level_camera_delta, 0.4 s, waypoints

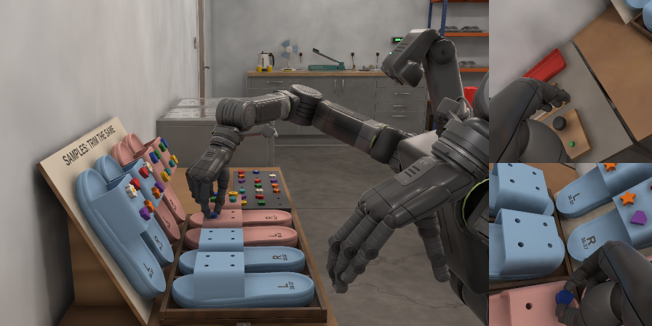R -69 346 979, 0 100 0, -60 0 -80, 7, tips 15 31 124, 15 62 126, 7 45 64, -10 42 57, -22 41 52. L 162 247 493, 0 100 0, 100 0 2, 96, tips 15 12 123, 21 -106 124, 4 -106 125, -13 -107 122, -28 -104 102. Base. Camera 432, 0 24 97, 100 0 0

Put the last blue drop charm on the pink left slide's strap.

R500500500500500500504t500497500i500502500m500500500r500500500l500500500 L500500500500500500500 B500500500
